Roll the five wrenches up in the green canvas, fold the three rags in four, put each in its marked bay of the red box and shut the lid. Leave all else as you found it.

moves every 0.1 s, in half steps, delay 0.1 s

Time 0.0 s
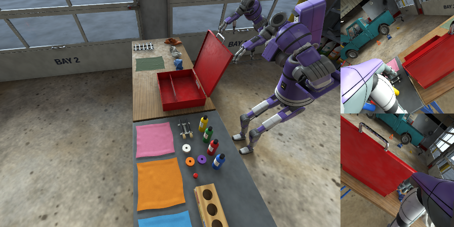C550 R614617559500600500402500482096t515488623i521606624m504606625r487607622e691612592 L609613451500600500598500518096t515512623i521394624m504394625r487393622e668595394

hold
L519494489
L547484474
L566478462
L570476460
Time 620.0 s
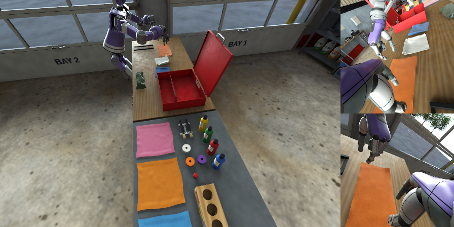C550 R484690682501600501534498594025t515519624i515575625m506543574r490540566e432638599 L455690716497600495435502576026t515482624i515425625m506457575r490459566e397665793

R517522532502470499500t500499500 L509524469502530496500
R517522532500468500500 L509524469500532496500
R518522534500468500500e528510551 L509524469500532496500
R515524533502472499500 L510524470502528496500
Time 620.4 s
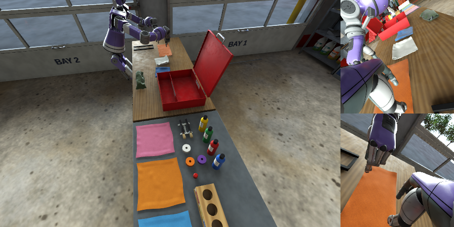C550 R487694688500600502514498599026t515518624i515576625m506543574r490540566e438642609 L457695710499600496453503588027t515482624i515424625m506457575r490459566e402666788

R510526532502478499500 L512526477501522497500
R503530533500484500500 L515528479499516498500
R501532532500488500500 L516530481500512500500
R501534532500488500500 L516530481500512500500
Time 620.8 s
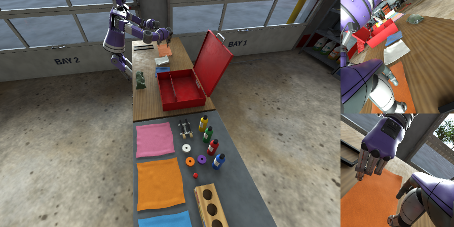C550 R490701696499600503493497600027t515518624i515576625m506543574r490540566e443646620 L460702704501600497472503596027t515482624i515424625m506457575r490459566e406667782

R501534529500486500500 L516528481500514500500
R501532529499488498500 L515528482500512500500
R501528518499494498500 L510526489
R500524504 L502522496500502500500
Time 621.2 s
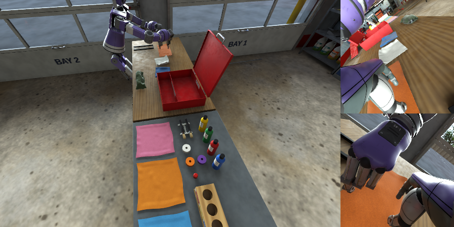C550 R490708703499600503484497599027t515518624i515576625m506543574r490540566e444650629 L464708700500600497482503598027t515482624i515424625m506457575r490459566e410669776

R500520500 L500520500
R500518500 L500518500
R500512500 L500512500
hold
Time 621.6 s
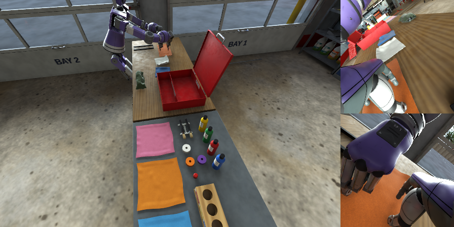C550 R490713704499600503483497598027t515518624i515576625m506543574r490540566e444652631 L464713699500600497483503598027t515482624i515424625m506457575r490459566e409670774

hold
hold
R500502500 L500502500
R500504500 L500504500
R500506500 L500506500
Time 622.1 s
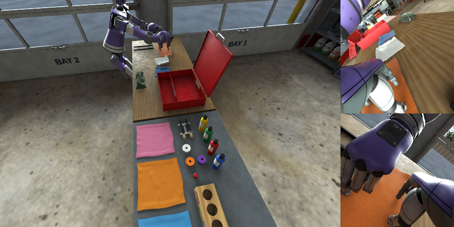C550 R490713704500600503483497598027t515518624i515576625m506543574r490540566e444652631 L464713699500600497483503598027t515482624i515424625m506457575r490459566e409670774

R500506500 L500506500
R500508500 L500506500
R500510500 L500508500
Rt500503500i500497500 Lt501497500i500503500
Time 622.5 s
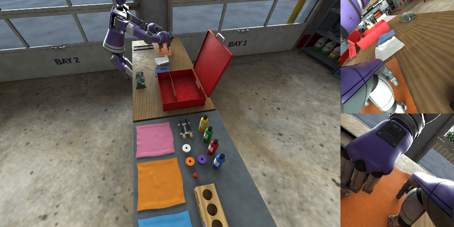C550 R490714704500600503483497599027t515517624i515576625m506543574r490540566e444653632 L464714699500600497483503598027t514482624i515424625m506457575r490459566e409671774

Rt500509499i500492499m500500499r500500498 L500508500500500500500t501491499i501508499m500500498r500500499
R500508500t500503500i500498500m500501500r500501500 Lt502485498i502514498m500500497r500500497
Rt500501500i500502500r500500501 L500506500t502483497i502514497m500500497
Ri500501500m500500501r500500501 Lt502485497i501512497m500500497r500500497
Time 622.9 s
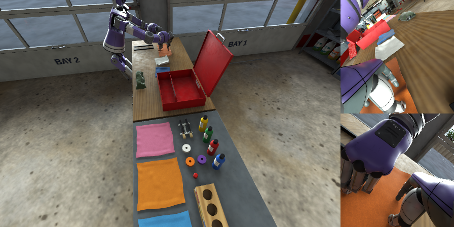C550 R490714704500600502483498599022t515520624i515571625m506543573r490540565e444652632 L464714699500600497482503598017t514477624i516432625m506457573r490459564e409671774

Rt500505499i500493499m500500499r500500499 Lt501494499i500505499m500500497r500500497
R499506498t500513498i501486497m500500497r500500497 L501502502t500501501i499499501m500500497
Rt501520496i502481495m500500497 L501504502m500500497r500499497
Rt500498501i500506501m500500502r500500501 Lt499504502i499497502m500500497
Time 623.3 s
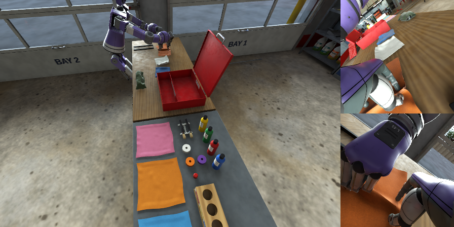C550 R490714704500600502483498599017t515523623i515566624m507544573r490540565e444653632 L464715699500600497483503598001t516465622i517441623m507457569r490459561e409671774

R502506499t500490502i499513503m500500502 Li499496502m500499498
Rt499485503m500500502 L501506502m500500501r500500501
R501508497t499487503 Li499498501m500500502r500500502
Rt499491502i499499500 Li499497501r500501503
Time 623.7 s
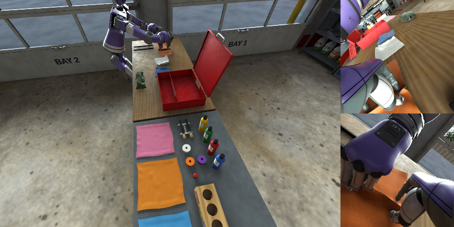C550 R490714704500600503483497598016t515526623i515571625m507544574r490540566e444653632 L464715699500600497483504598003t515466623i516439624m507456566r490458559e409671774

Ri500498500 Lt499506501i499494501m500500502r500501503
Lt500510502i499491501m500500502r500501505
Lt500510502i499491501m500500502
R501510495 Lt500511502i499491501m500500502r500500503
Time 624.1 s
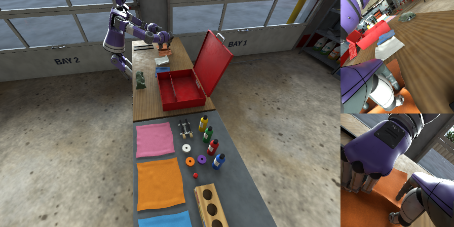C550 R490714704500600503483497598019t515523624i515570625m507543574r490540566e444653632 L464714699500600496483504598006t515468623i516437624m507456569r490460563e409671774

R501508495 L501506502t500511502m500500502
Lt500511501i500495500m500500502
Rt500494501 Lt500511501i500497500m499500502
Rt500501500i500498500 Lt500500501i500501500m499500503
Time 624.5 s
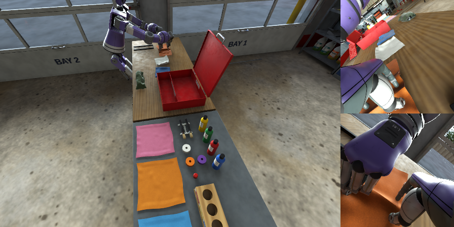C550 R490714704500600503483497598019t515523625i515570625m507543574r490540566e444653632 L464714699501600497483503598016t515474624i515428625m507456572r490460566e409671774

Rt501511498i501490498m500500498r500500498 Lt501491499i501509499m500500501r500500499
Rt502519495i502483495m500500497r500500497 Lt502483497i502516497m500500497r500500497
Rt502520495i502483495m500500497 Lt502479494i502519495
R500506500t501514496i501489497m500500497r500500497 L500504500t502484495i502514496m500500497r500500497
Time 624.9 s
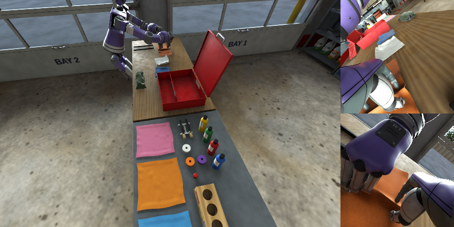C550 R490714704500600502483498599005t515532623i516560623m507543572r490540564e444653632 L464714699500600497482503598007t515468623i516436624m506457572r490460565e409671774

R500504500m500500497r500500497 L500502500t501492498i501507498m500500497r500500497
R500506500t500503500i500497500m500500497 L500504500t500497500i500504500m500500497
Rt500500501i500499501m500500497r500501497 L500506500t500500501i500501500m500500497r500500497
R499508498t500499501i500501501m500500497 Lt500501501m500500497
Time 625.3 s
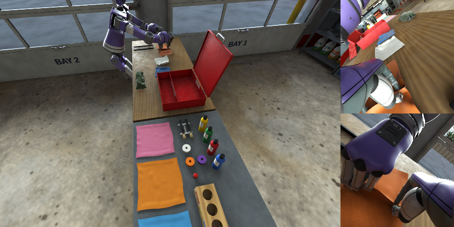C550 R490715704500600503483497598000t516539621i517556622m507544569r490540561e444653632 L464715699500600497482503598000t515461622i517440623m506457569r490460561e409671774

Rt500498501m500500497r500501498 L500508500i500499501m500499498r500499498
Rt500498501i500502501m500500499 Lt500501501i499499501
Rt499495502i499504502m500500502r500499503 Lt500504501i499498501m500500502r500500503
Rt499494502i499505502m499500505r500498506 L501508502t500503501i499497501m500501509r500501508
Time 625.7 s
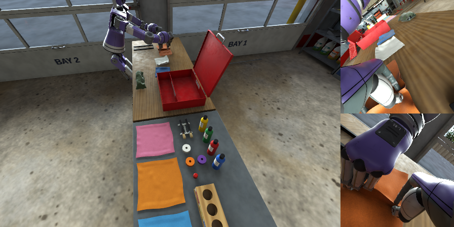C550 R490715704500600503483497598000t516538622i517557624m507544565r490542558e444653632 L464714699501600496482504598000t515462623i516440624m506456565r490459559e409671774

R501508497t500493502r500498507 Lt500507501m500500505r500501506
Rt500497501i500502500m500500507r500500505 L501506502t500504501i499496501m500500506r500500504
Rt500503500i500496499m500500503r500501501 Lt501496499i500504499m500500502r500499500
Rt501509498i501491497m500500498r500500497 Lt502488497i502511497m500500498r500500497
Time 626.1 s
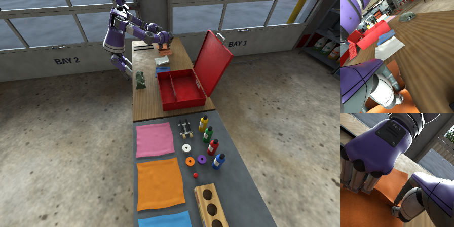C550 R490714704500600503483497598000t516537623i516558624m506543572r490540565e444653632 L464714699500600496483504598001t515464623i516439624m506457573r490460566e409671774

Rt501511497i502488496m500500497r500500497 Lt503483494i503516494m500500497r500500497
R500508500t501513495i502486495m500500497r500500497 Lm500500497r500500497
Rt501514495i502486494m500500497r500500497 Lt502486495m500500497r500500497
Ri502486494m500500497 Lm500500497
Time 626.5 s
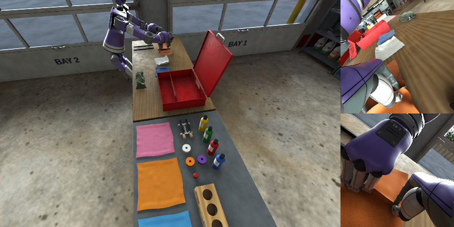C550 R490715704500600503483497598000t516540623i516555624m506543569r490540562e444653632 L464714699501600496482504598000t514459622i517442624m507457570r490459562e409671774

Ri503485494m500500497r500501497 L501508502i502515494m500500497r500499497
Rm500500497r500501497 Lt503487495m500500497r500499497
Rm500500497 Lm500500497
Rt501515495m500501498r500501498 Lm500500497r500499498
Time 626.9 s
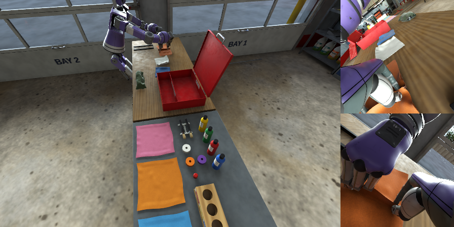C550 R490714704500600503483497599000t516540623i517555624m506544565r490541558e444653632 L464715699500600496482504598000t514459622i516442624m507456566r490458558e409671774

Rm500501498 Lm500499498r500499498
Rt501515494r500501499 L501506502m500499498
Ri502484493r500501499 Lm500499499r500499499
Rr500501499
hold
R499508498
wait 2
R499502498498498501500 L501502502503500501500
